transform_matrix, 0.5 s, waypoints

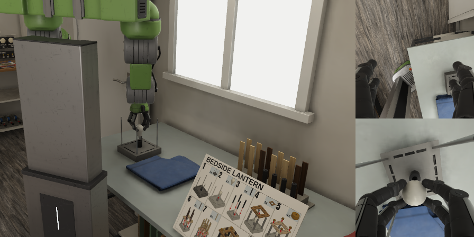R 544 29 144, 0 0 -100, 78 -62 0, 25, tips 19 -21 146, 18 20 146, -18 20 146, -18 -21 146. L 470 423 339, 0 -1 -100, 75 -66 0, 126, tips 18 74 147, 18 -74 147, -18 -74 147, -18 74 147. Base. Camera -1012 -714 826, 89 30 -34, 34 -94 4
right matrix: 0.621 0.784 -0.004 0.544 0.784 -0.621 -0.003 0.029 -0.005 -0.001 -1.000 0.144; gripper: 0.025; thumb: 0.019 -0.021 0.146; index: 0.018 0.020 0.146; middle: -0.018 0.020 0.146; ring: -0.018 -0.021 0.146
left matrix: 0.659 0.752 -0.002 0.470 0.752 -0.659 -0.007 0.423 -0.007 0.003 -1.000 0.339; gripper: 0.126; thumb: 0.018 0.074 0.147; index: 0.018 -0.074 0.147; middle: -0.018 -0.074 0.147; ring: -0.018 0.074 0.147
base: 0.000 0.000 0.000

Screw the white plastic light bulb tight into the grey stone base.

right matrix: 0.620 0.784 0.000 0.544 0.784 -0.620 -0.001 0.030 0.000 0.001 -1.000 0.137; gripper: 0.011; thumb: 0.018 -0.014 0.144; index: 0.019 0.009 0.143; middle: -0.017 0.010 0.143; ring: -0.017 -0.009 0.142
left matrix: 0.659 0.752 -0.002 0.470 0.752 -0.659 -0.007 0.422 -0.006 0.003 -1.000 0.339
